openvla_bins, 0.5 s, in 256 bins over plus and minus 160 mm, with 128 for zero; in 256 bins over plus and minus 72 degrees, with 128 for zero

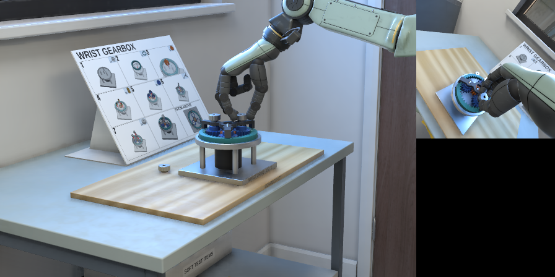R 75 -57 1517, 1 97 24, -98 -4 17, 15, tips 18 39 148, 32 73 149, 8 74 149, -13 50 71. Camera 451, -2 -97 -24

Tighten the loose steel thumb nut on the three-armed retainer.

127 128 128 129 176 140 2 128 128 128 128 128 128 128 128 128 128 129 126
